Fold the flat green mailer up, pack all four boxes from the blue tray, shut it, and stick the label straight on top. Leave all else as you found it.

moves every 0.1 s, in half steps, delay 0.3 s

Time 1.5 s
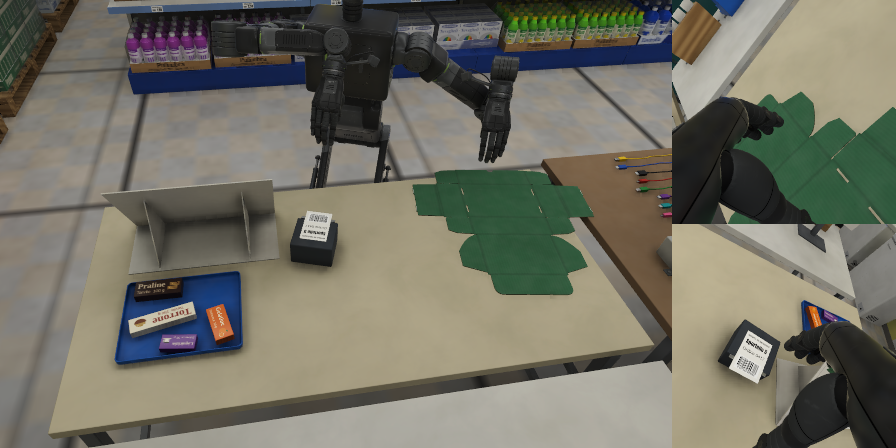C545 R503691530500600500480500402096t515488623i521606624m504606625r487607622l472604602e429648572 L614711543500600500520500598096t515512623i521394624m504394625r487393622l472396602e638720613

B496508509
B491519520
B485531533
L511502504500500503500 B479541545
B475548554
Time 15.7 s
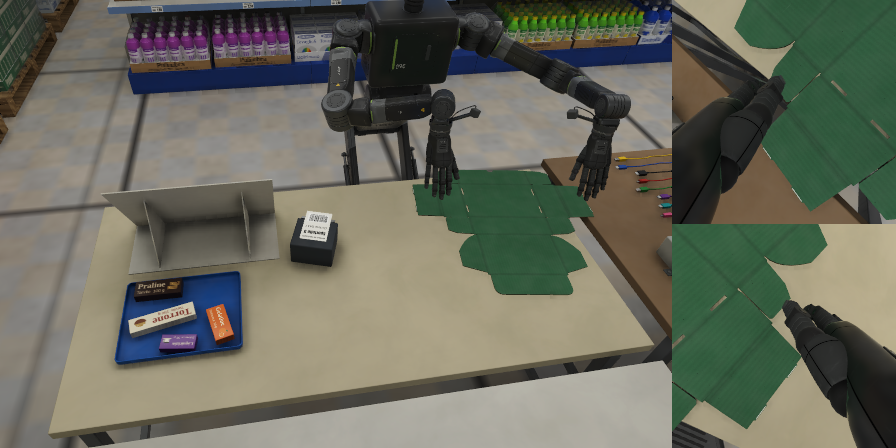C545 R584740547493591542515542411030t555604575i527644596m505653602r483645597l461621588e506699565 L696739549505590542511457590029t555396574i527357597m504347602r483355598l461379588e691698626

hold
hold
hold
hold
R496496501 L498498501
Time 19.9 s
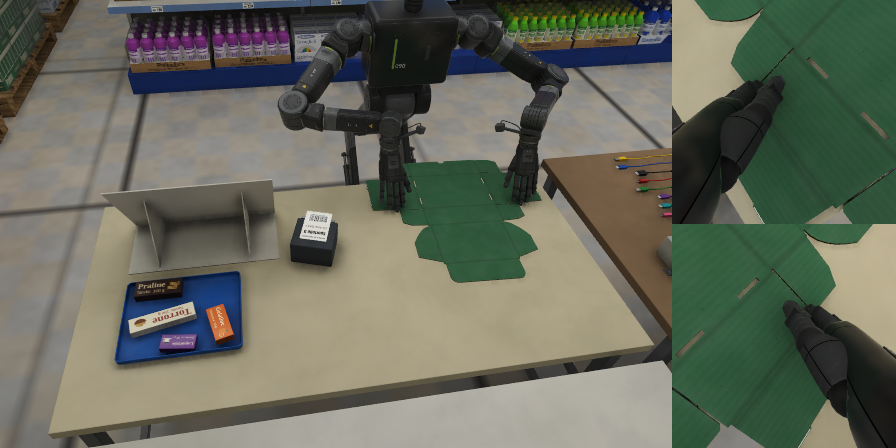C545 R547760557489592539525540412031t555604575i527644596m505655601r483645597l461621588e469707580 L652760570501592540500460592031t555396574i527357597m505344598r483355598l461379588e692710641

R438506514507498502500m494493507 L437506530507498502500m504509509
R436506515507498502500 L437506530507498502500m504508509
R445506513 L446506526m505509509l499496495
R465506509 L466506516508502501500m505508509
R483496501 L488498505
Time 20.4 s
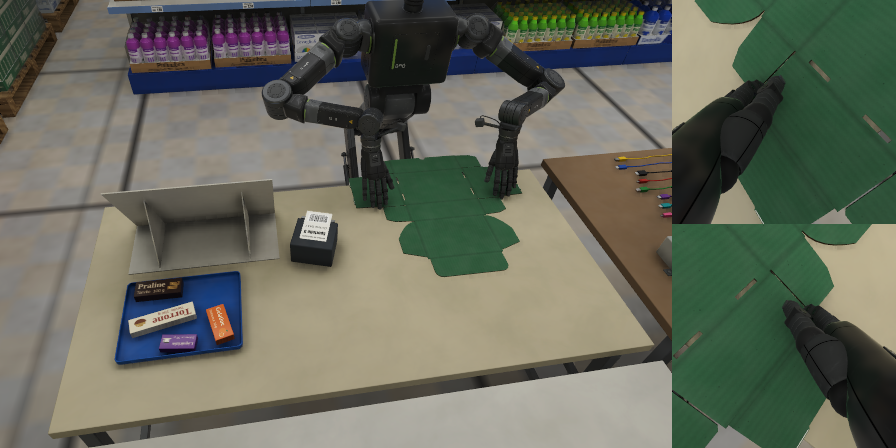C545 R533760560488592538529540413030t555604575i527644596m504653602r483645597l460621588e456702588 L637760577499592539496461592030t555396574i527357597m504346601r483355598l461382591e689715638

R488474489 L508476494
R487462482505502503500m497494505 L514464488m505507507
R492470488m501501499 L509472489m501501501
Rm504506494l500499500 L505488496m497495494
Rm504506494 Lm496493493
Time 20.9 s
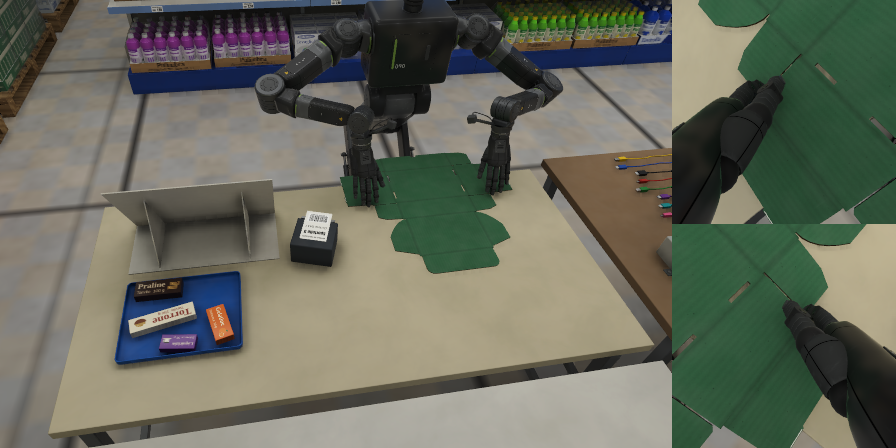C545 R527756558487591540528542413027t555604575i527644596m500646609r483645597l460621588e453699590 L635756577499591542497458591026t555396574i527357597m509354609r483355598l461380588e689714636

hold
Rl499504495
Lm499500499
R501500502 L501500502
R503500500
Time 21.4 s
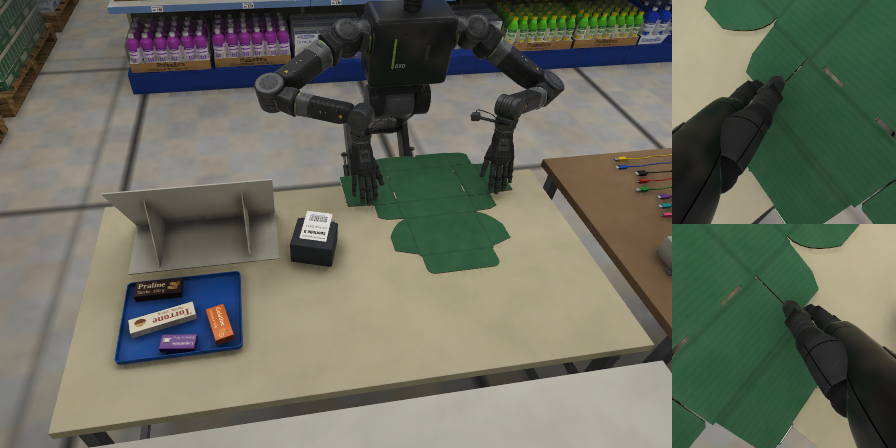C545 R527754558487591540528542414030t555604575i527644596m504653602r483645597l461619590e453698590 L635755576499590543497457590030t555396574i527357597m505347602r483355598l461379588e689714635

L501500502
hold
hold
R501490528496486495500 L505470496e506482492
R503482553492470491500 L513448491498502501500
R505480564490464488500 L525464484490510503500
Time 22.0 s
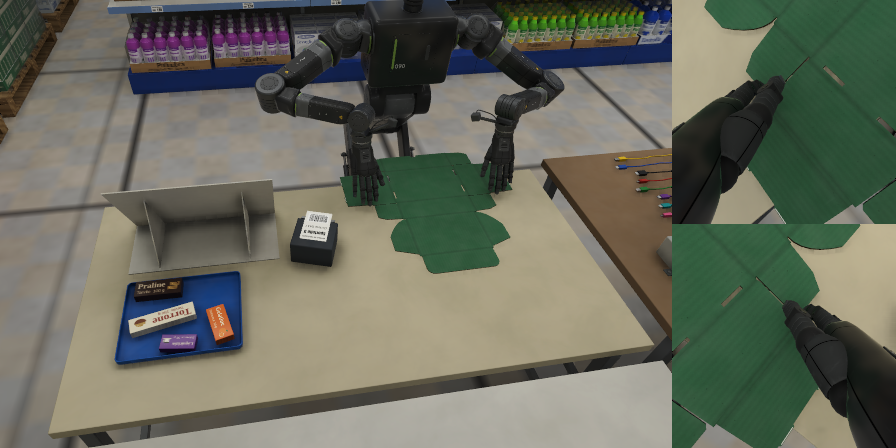C545 R528755558487591540528543414030t555604575i527644596m504653602r483645597l461620588e454699590 L636755576499590543497457590029t555396574i527357597m504347602r483355598l461379588e689714635

R506482563490462488500 L536500477482522507500
R511488559490462488500 L545518472479528510500
R516494552490464488500 L546520468479528510500
R522504547490464488500 L542522466479528510500
R525512545490464488500 L538522465479528510500
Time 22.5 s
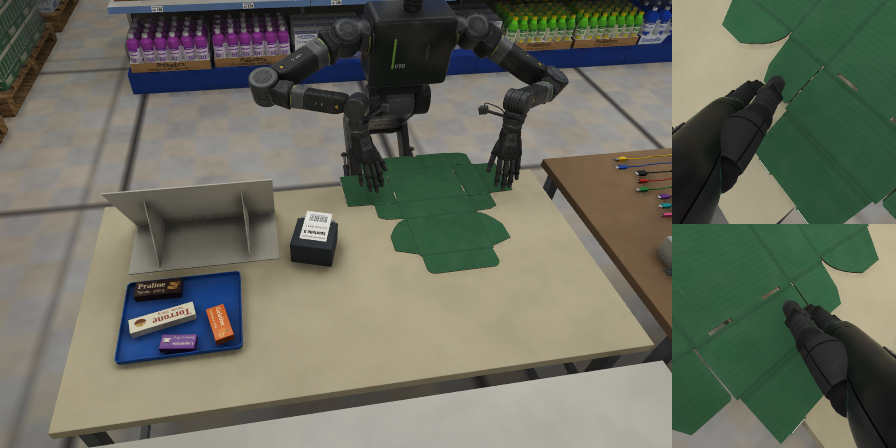C545 R528751570485594529554533422030t555604575i527644596m504653602r483645597l460620588e446696598 L642750572500594535509465593029t555396574i527357597m504347602r483355598l460379588e693709640

R530518538490464488500 L538520465478528511500
R534524534491464489500e504512499 L538518465479528513500
R539526530492464488500e508514494 L538518465479528510500
R542526527491464487500 L536520462479528510500
R543528526490464488500 L534520460479528510500
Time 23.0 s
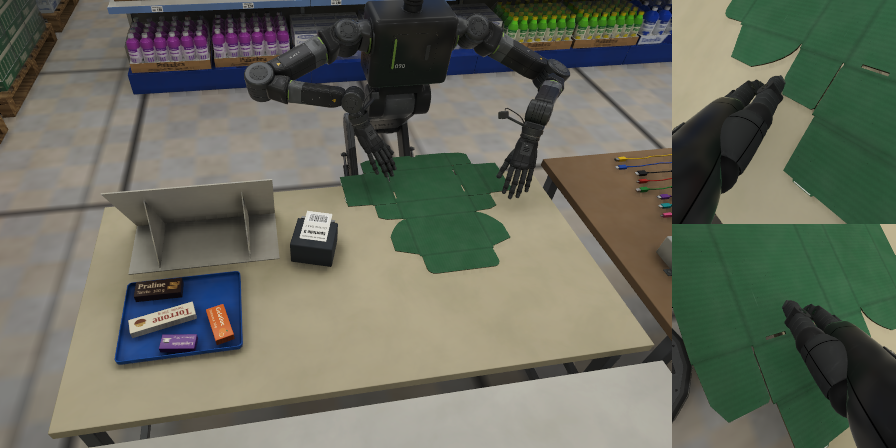C545 R535754581488598515579519442030t555604575i527644596m504653602r483645597l460621588e444697602 L653756562498598518535484592029t555396574i527357597m504347602r483355598l460379588e695708647

R543528526490464488500 L533516459479528510500
R548528525490462488500 L533516459477528510500
R545524522490466488500 L529516460478528508500
R530514514494480492500 L527516461479528510500l500501500
R510506505497492497500 L525514458479528510500
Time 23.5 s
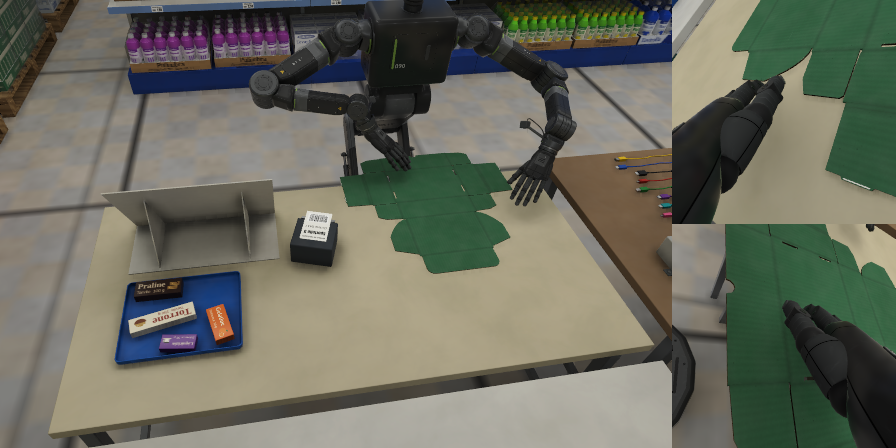C545 R547761588496600504596505471030t555604575i527644596m504653602r483645597l460621588e449704599 L662761551491600500558505581029t555396574i527357597m504347602r483355598l460379588e693712645

R498500501 L515518459479528510500
R497502500 L502526459481528511500l499496495
R498520501 L486538459483528517500
R498540501 L476542463486526517500
R498550501 L478528477492516509500
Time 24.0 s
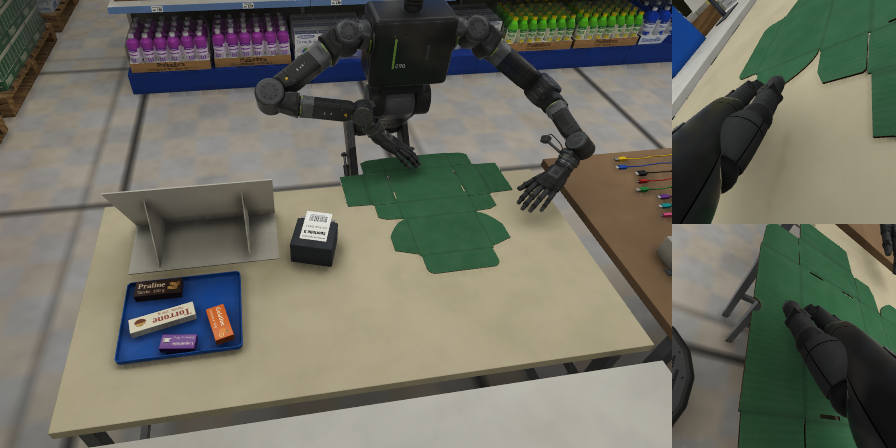C545 R552764591500600500599500484030t555604575i527644596m504653602r483645597l460621588e451707598 L668766540480597485575525561029t555396574i527357597m504347602r483355598l461382591e684719633

R498548501 L491510492497506503500
R497532503
Rr500499502 L496500501
R500502500r500499502l500499500 L464502489
R500500500r500498503 L428508474
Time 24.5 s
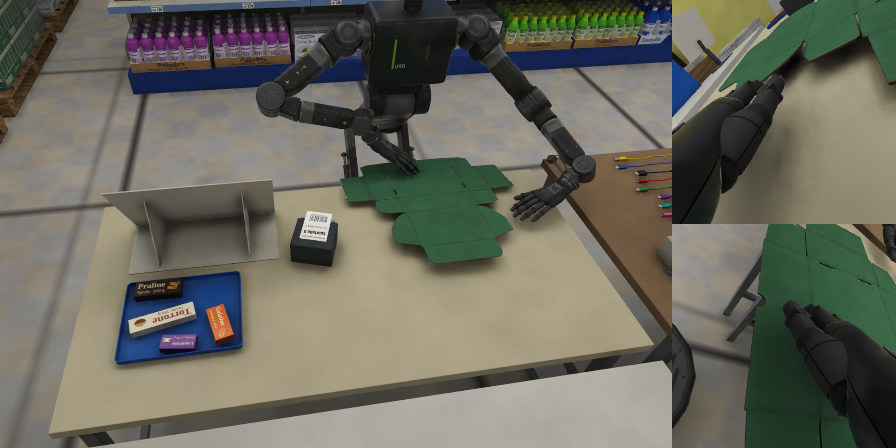C545 R552774591501600500599499484030t555604575i527644596m504654601r482646596l460621588e451711600 L664773533467593481580538547029t555396574i527357597m504347602r483355598l460380588e676721621

Rr499498502l500502498 L409512467
L409512467
Rl499503496 L409510467e469510482
Rr499497504l499502497 L410510469
L409510467
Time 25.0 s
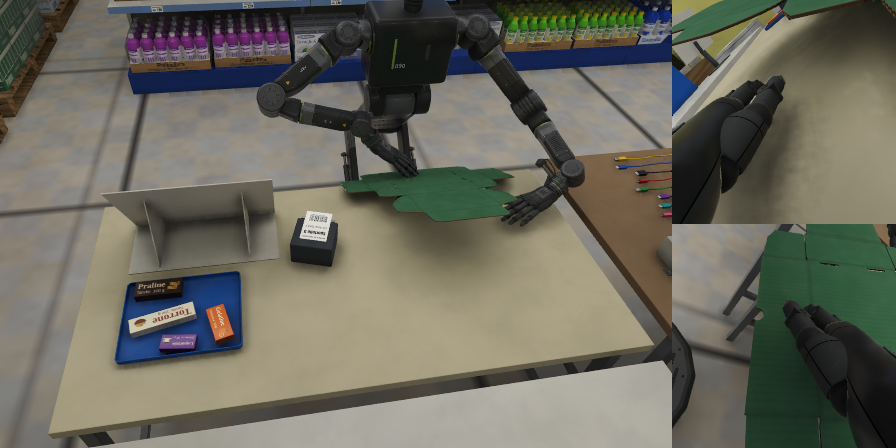C545 R552775591501600499599499484030t555604575i527644596m504653602r483646596l461620588e451711600 L649775528468593482580537547029t555396574i527357597m504347602r483355598l460380588e669725618

R500496500501504502500r498496504l500503496 L416510472
R509470495502516499500r498496504 L448504482
R520446486499530496500r498497503 L482500494
R534454460496538493500 L500498500
R543484440496538493500r500501499
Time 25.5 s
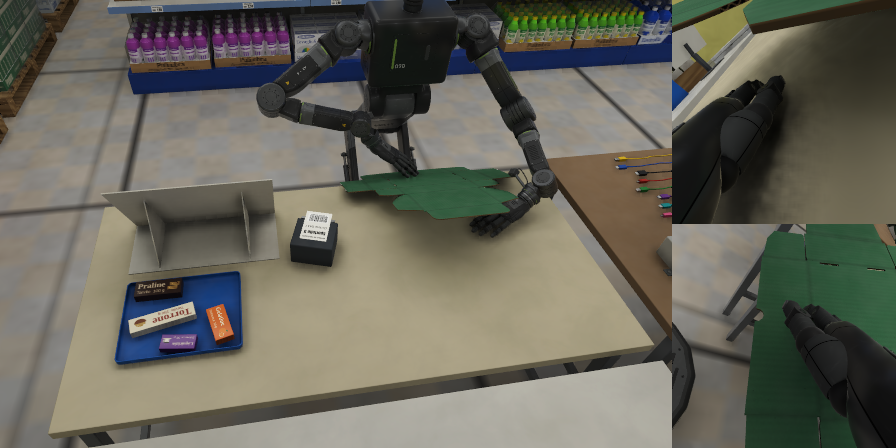C545 R552774591501600499598499482030t555604575i527644596m504653602r483645597l461621587e451711600 L626778519468593482580537547029t555396574i527357597m504347602r483355598l460379588e660727611

R540512439498530494500r501502498l499502497e540536482
R529528454498522494500e532532491
R512532477497512497500
R497530497
R493520504
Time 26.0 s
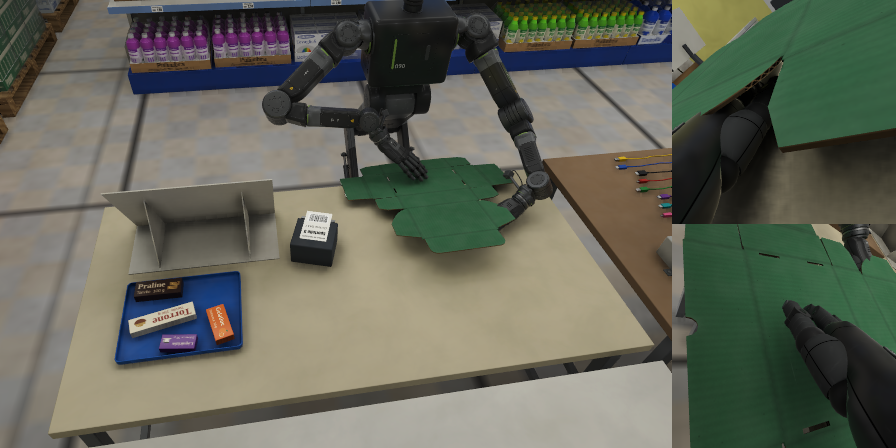C545 R562770579506600497588493454030t555604575i527644596m504653602r482644598l461622587e459719597 L626778519468593481580537547029t555396574i527357597m504347602r483355598l460379588e660727611

R494514502m497498503
hold
Ri500499501m497496505r499497504
R496510501m497495506r499496505
R493520504m497494507
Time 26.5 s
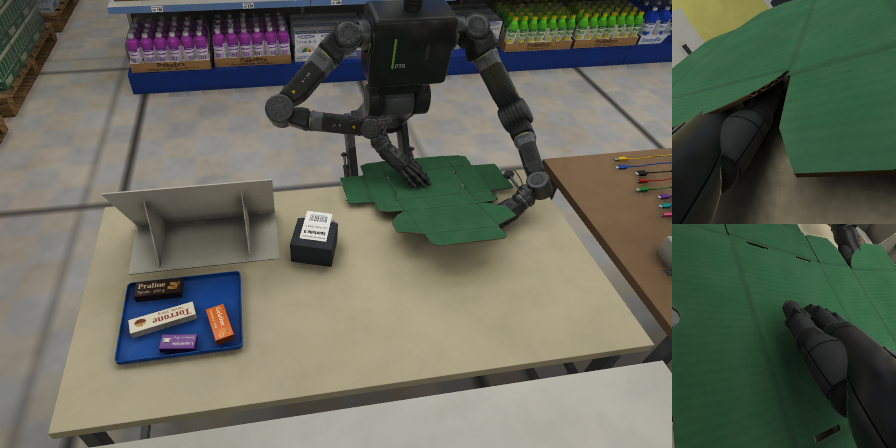C545 R562773577510599494587489452032t555604575i527644596m506657597r483647594l460622587e458721599 L626778519467593481580537547029t555396574i527357597m504347602r483355598l460379588e660727611

R488528505m497494508r499497504 L500492503
R488528505m497493508r499496504 L498472513499504498500
Ri500498503m497493509 L495446522500508497500
Rm497491511 L493428541503510495500l500501500
Ri500496505r500493508 L491422557505512490500e561480535
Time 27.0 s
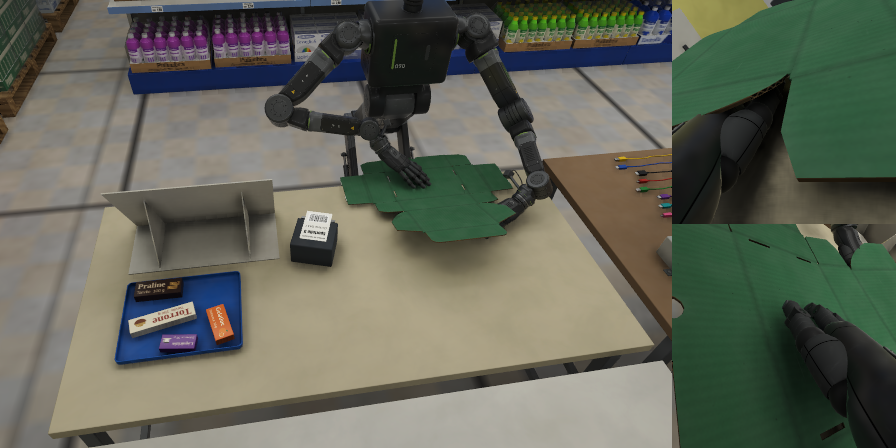C545 R562775577512599492587486452034t555604575i527646594m505659595r482649593l460622587e458721601 L626776520468593481581537546029t555396574i527357597m504347602r483355598l460379588e661727612

Rm497490512r500491510 L489434573507514489500t502500500e562478542
Ri501495505m497489513r500490511 L487450580507514489500t502500500l499496495e555480543
Ri501496505m497488514r500490511 L485466587507516489500t501500500
Ri501495505m497487514r500491510 L484478590504516489500t502500499
Ri500495505m496486514 L486496585504514489500t503500499
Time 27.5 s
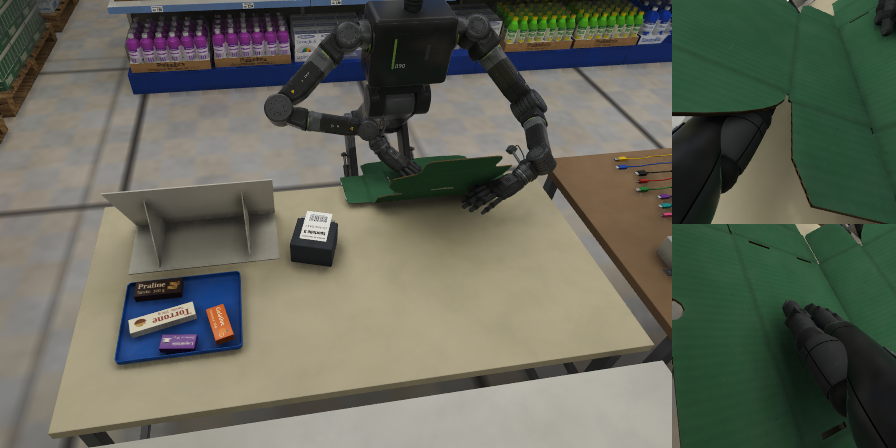C545 R562775577512599492587485452033t555604575i527645595m505658596r482647594l460622587e457721601 L623760535473596488588529538029t554396575i527357597m504347602r483355598l461381590e675723622

Ri500495505m496485515r501492509 L488510576505514490500
Ri500496505 L489520562503512492500
Ri501495506r501493507 L489526549502510493500t506502500
Ri501496505m496485515 L493524535t508503500
L494518521t508503500
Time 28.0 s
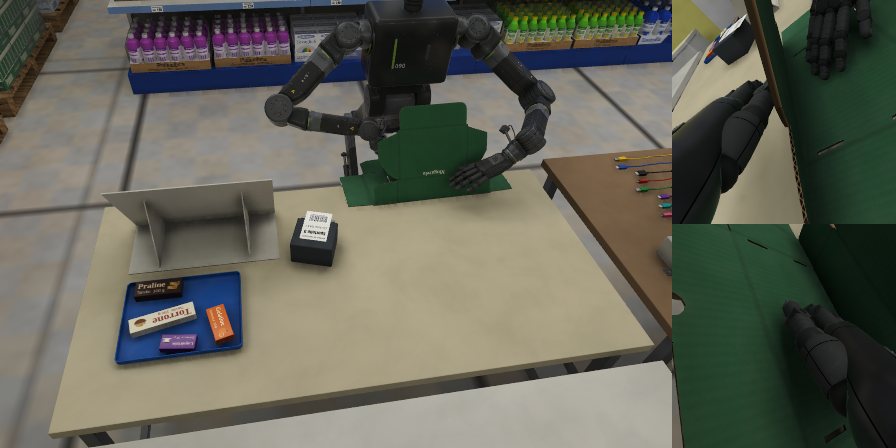C545 R563775577512599492587485453031t555604575i527643597m505655599r482644598l460622587e457721601 L620760556482598494594519529027t551394574i527357597m504347602r483355598l460380589e683721633

Ri501497504m496485515r501494506 L501494492498500501500
Rm496484515 L504474462498498504500t509504501
Ri501496504 L509466437497492505500t508504501
Ri500493507m496484516r501495506l500501498 L512474424497488508500
Ri500494506m496483516r501495505l499502497 L512488416496488511500
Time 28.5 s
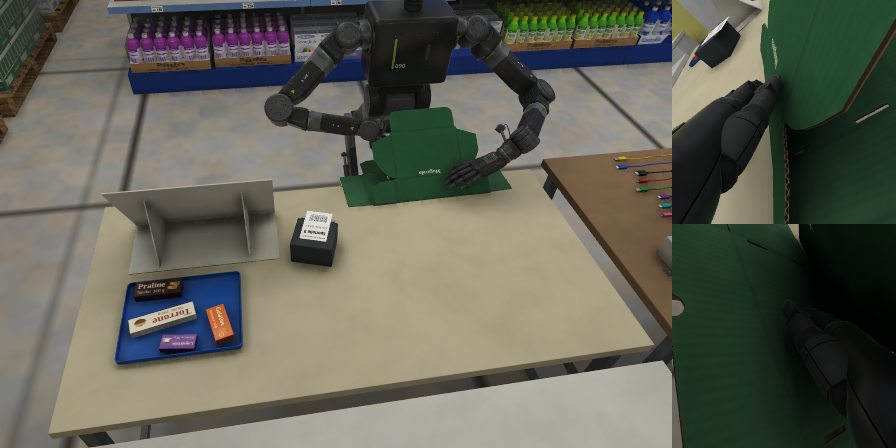C545 R563775577513599492587485453030t555604575i527643598m505655600r482644598l460622586e457721601 L620761558481598495594519528029t557396574i527357597m504347602r483355598l460380588e683722634

Ri501497503l500502498 L511502414495488512500
Ri501498502m496484515r501496504l499503497 L509518424495488510500
Rl500502498 L508528433494488508500
Ri501498501r501497504l500502497 L507534447495490507500t496498500e471508475
Rr501497504 L506534455495490507500t495498500e473506478
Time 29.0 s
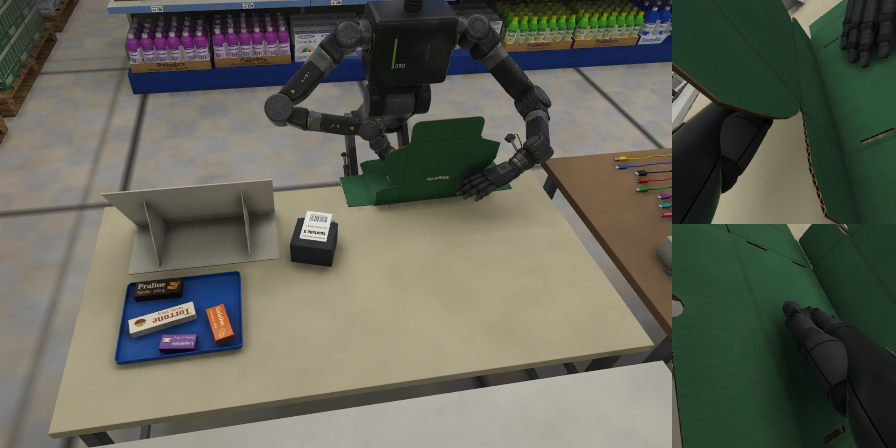C545 R563774577513599492587485453030t555604575i527643598m505654601r482643599l460623586e457721601 L623759537473596490588529537032t561398574i527357597m504347602r483355598l460379588e675723623

Rm496483515l500500499 L504534465497492505500t495498500
Rr501497503l500498502 L507530478497492503500
Ri500499502m496482516r501498502 L533506508504490489500l500498497
Rr501497503l500499501 L563474540513490476500
Ri500498503m496481517r501497503 L579458559517490467500
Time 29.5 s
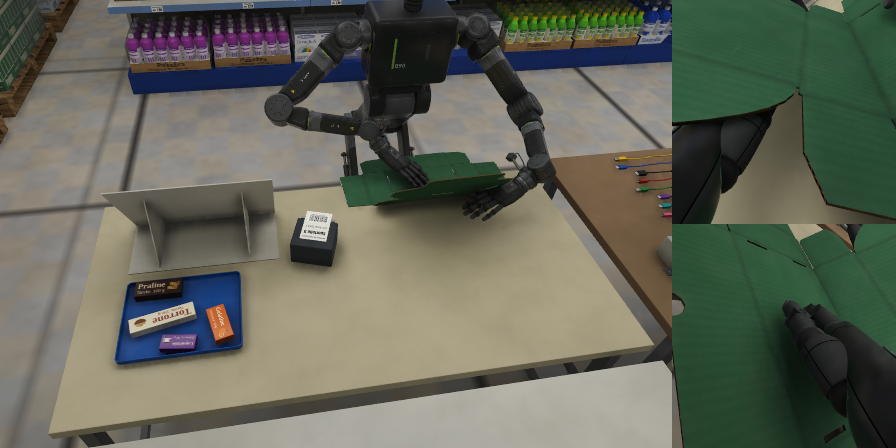C545 R563775577513599492587485453030t555604575i527643597m505655600r482644598l460624584e457721601 L625768526469594484583535543030t556396574i527357597m504347602r483355598l460379588e668725617

L577458563518488466500
Rm496480518 L559464557521486469500
Rr501497503 L542470549521484472500
Rm496480518 L529478541522480473500
L522482539522478473500
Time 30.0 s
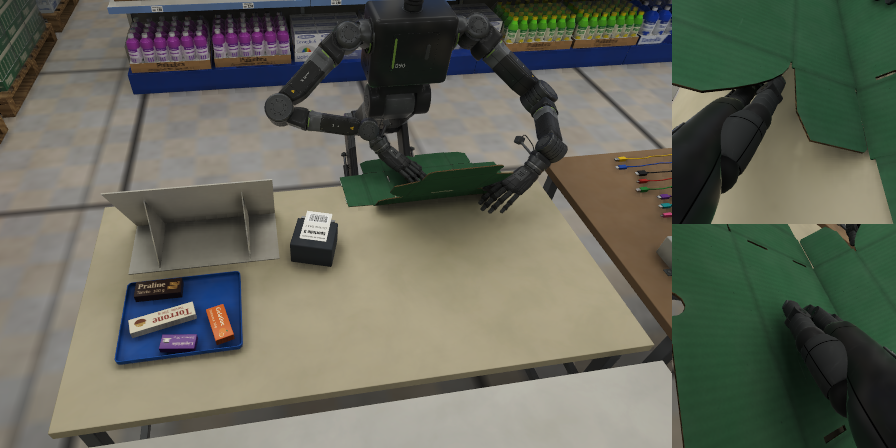C545 R563775577512599492587485452030t555604575i527643597m504655600r482644598l460623585e457721601 L643761541495600497583506555029t555396574i527357597m504347602r483355598l461380588e684715627

Ri500498502m496479519 L516484537522478473500
L507486536520480475500
Rr501498502 L486490533522478476500
L467492529522478479500
Rm496478519 L469496516514486485500
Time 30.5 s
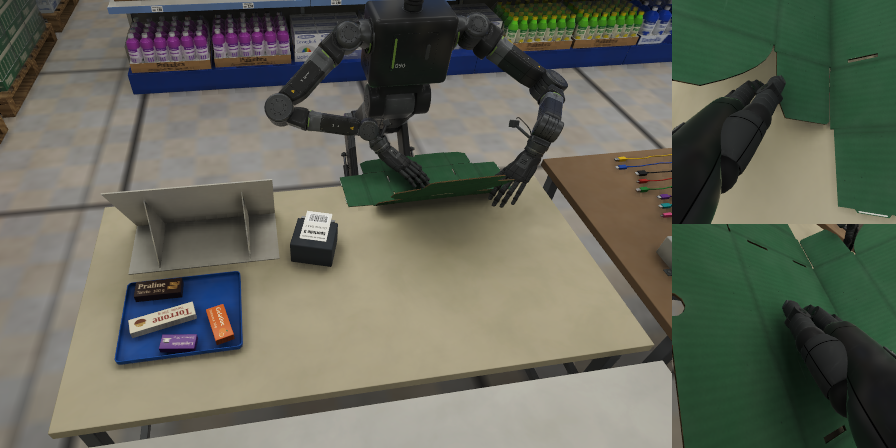C545 R563775577513599492587485453030t555604575i527643597m504655600r482644598l460623585e457721601 L650756552517597517570476568029t555396574i527357597m504347602r483355598l461380588e688709629

hold
hold
Rm496477520
hold
Ri501499501
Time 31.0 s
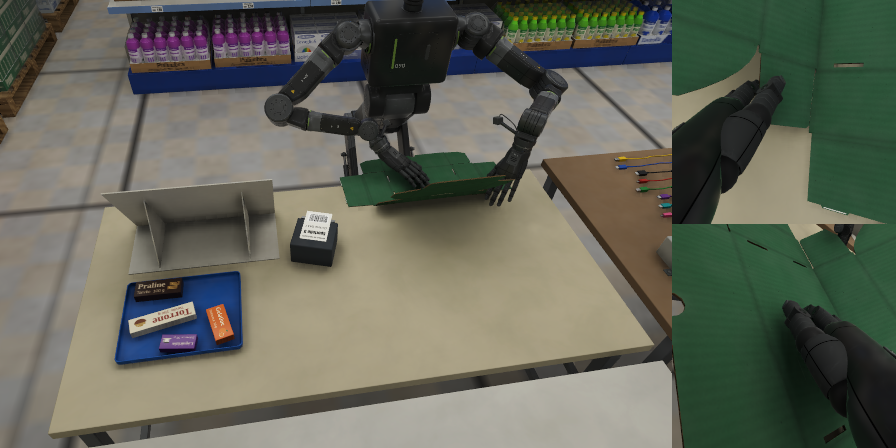C545 R563775577513599492587485453030t555604575i527643597m504655601r482644598l460623585e457721601 L645755556525593529559462571030t555396574i526357596m504347602r483355598l461380588e686708625

Rm496476520
L496500498i501500501
hold
Li501501502
Rm496476520r501498503 Li501501501
Rm496475521 Li501501501
Rr501499502 L499498517
Ri500500501 L502494548500498500500
R487522503510504512500r501498502 L504490573e538482554
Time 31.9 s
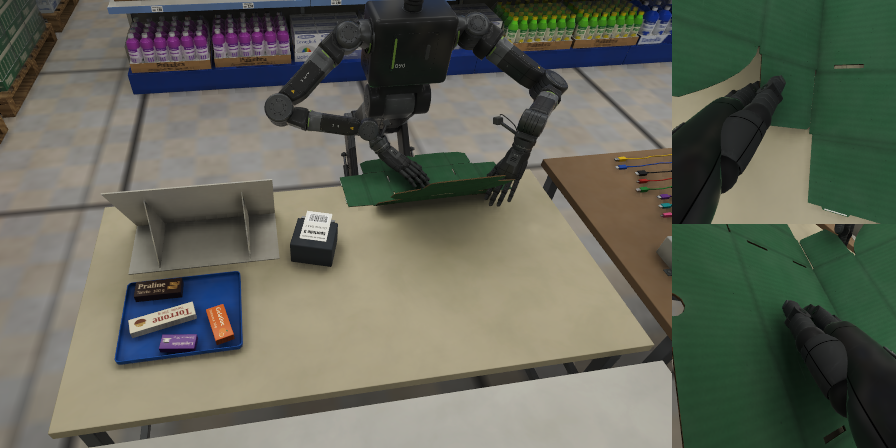C545 R563775577513599492587485453030t555604575i527643597m504654601r482644598l460623585e457721601 L645755556524593529559462571030t555396574i527356597m504347602r483355598l461380588e686708625

Rm496474521r501496503 L506490584
Ri500497503r501497503 L494486573503500500500i501502502
Ri500496504r501499500 L473482555
Ri500497502r501500500 L457480539i501501501
Ri500500499 L450480537
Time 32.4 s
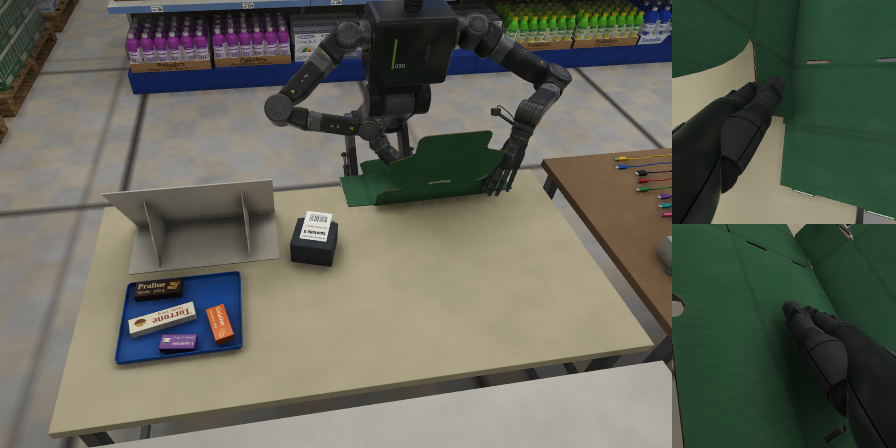C545 R563774577513599492587485452030t555604575i527643597m504654601r482644599l460623585e457721601 L646753571524593529558463572030t555396574i527356597m504347602r483355598l461380588e694705637

Ri500501499m497474521r501499501 L440484528
Ri500501500r501500501 L423492511i502499499
Rm497474521 L416502491
Rr501500500 L425512474i502498498
Rr500498502 L443518464i500499499m501500501
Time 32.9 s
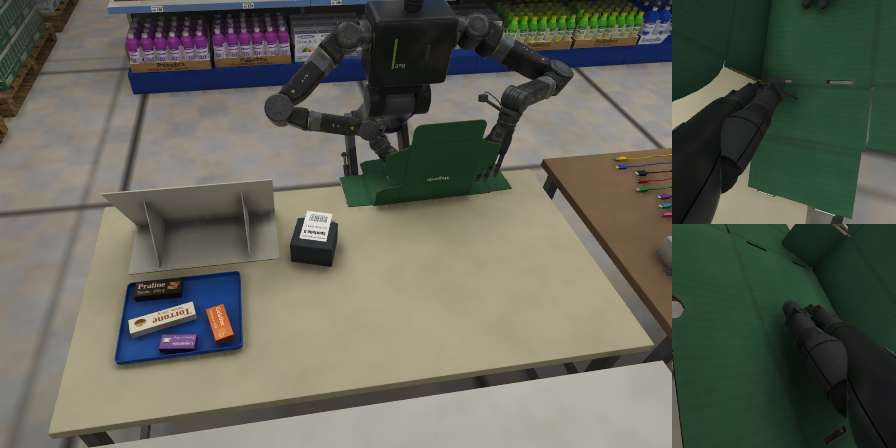C545 R563774577513599492587485452030t555604575i527643597m504654601r483644598l460623585e457721601 L633749581523593529558463572029t555396574i526358599m504347602r483355598l461380588e692707634

Ri500497503r500498501 L465522462
Rm497473521r499500500 L477522467i499500500m501499500
Ri500498501r499500499 L489518475m501499498
Ri500501498m497473521 L499500498
L512474529
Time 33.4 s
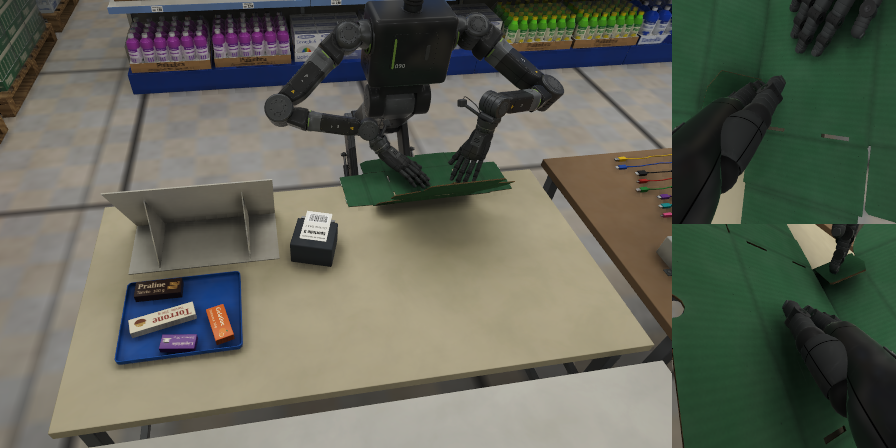C545 R563774577513599492587485452030t555604575i527643598m504654601r483644598l460623585e457721601 L618753574523593530558462572029t555396574i527356597m504348604r483355598l461380588e682713622

Ri500500499r500501500 L523456546m499498497
Ri499500500 L531452542
Ri500500501 L533454532
Rm497473522 L533454530
R492516499 L519458531497502503500
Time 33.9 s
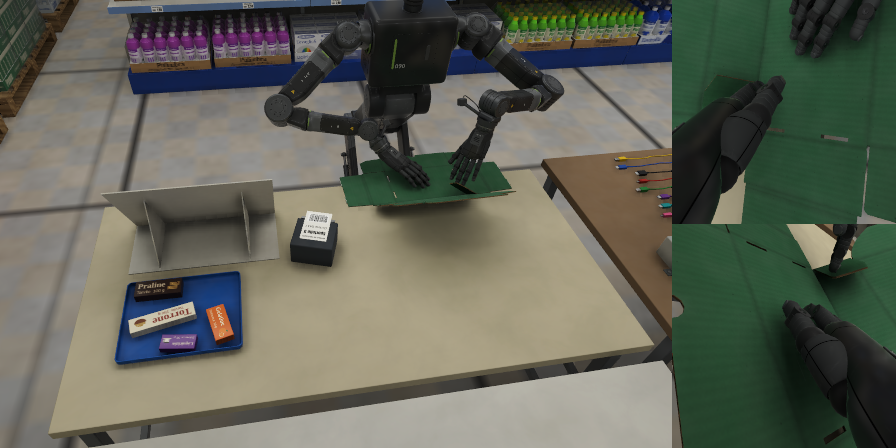C545 R563774577513599492587485452030t555604575i527643596m504654601r482645597l460623585e457721601 L621748578523593529558463572028t555396574i527356597m505349606r483355598l461379588e687710626

R500502494 L497462534489506509500
R507490489 L507476536485508513500
R507482489m497475518 L548502538485508516500
R501474489510500515500m497481513 L583520542486506515500
R491464489511498519500m497485509 L595526543486506515500
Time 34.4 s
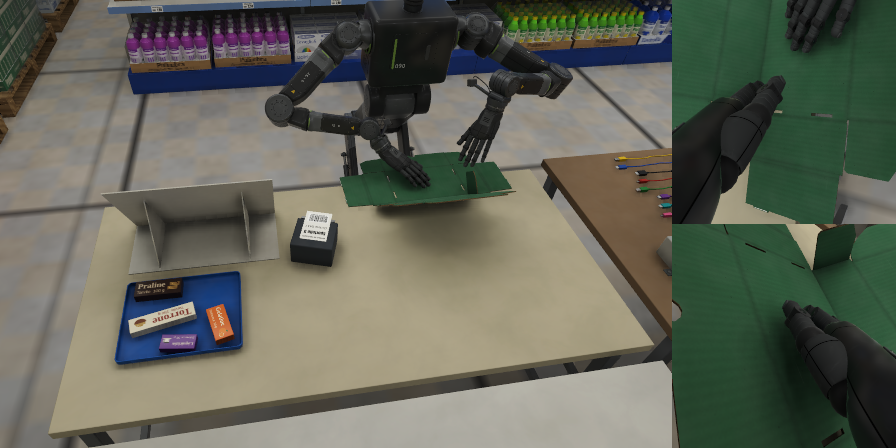C545 R564773577512599492587486452027t555604575i527643597m505649607r483645598l460623585e459721599 L625738587520595523562469572028t555396574i527356597m504349606r483355598l461379588e694703637

R484456487513496521500m498494504 L575520533489506512500
R483450486513494521500m499501500 L536508514
R487460488510494515500m501518488
R492480494m502518486 L497500497
R496494498m502516485
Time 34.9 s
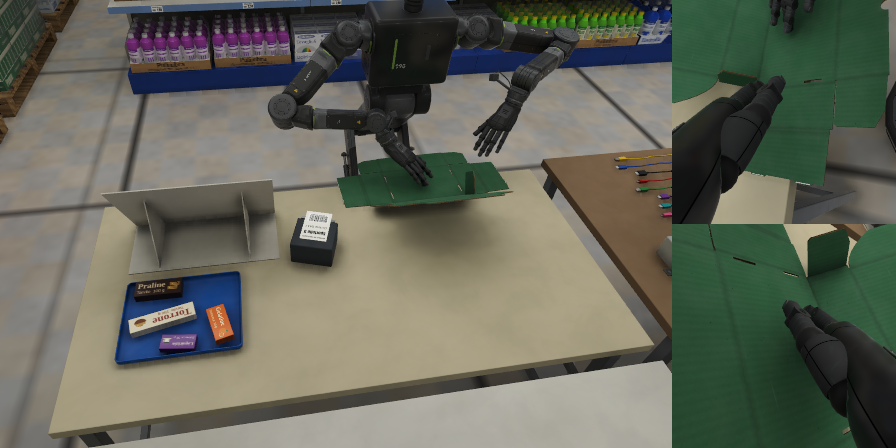C545 R563763574500600499588499453018t555604575i527643597m502630621r483645598l460623585e462715590 L643742597510599510569486571028t555396574i527356597m504349606r483355598l461379588e703683669

Rm502508491
hold
hold
hold
R497502500
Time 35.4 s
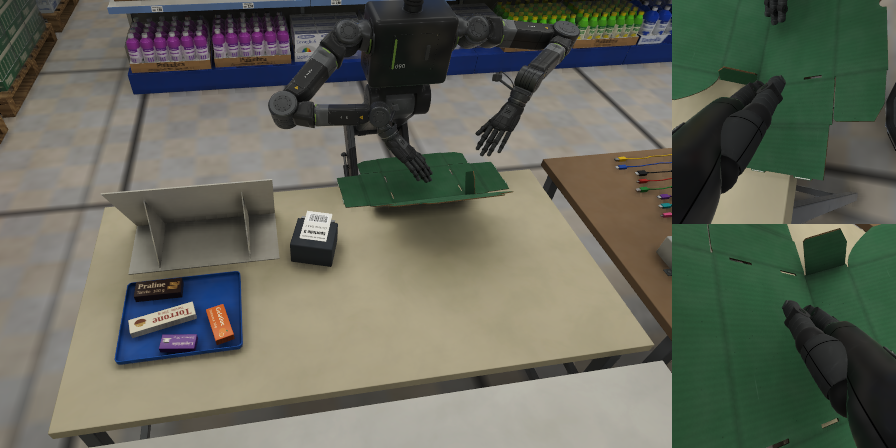C545 R561759573495600502589505455029t555604575i527643597m504652603r483645598l460623585e463713588 L643742596510599511569486571028t555396574i527356597m504349606r483355598l461379588e703683669

Re500492497
hold
R499498498
hold
R499498498 L500498500
R499488498e502504509 L498488501e500488503
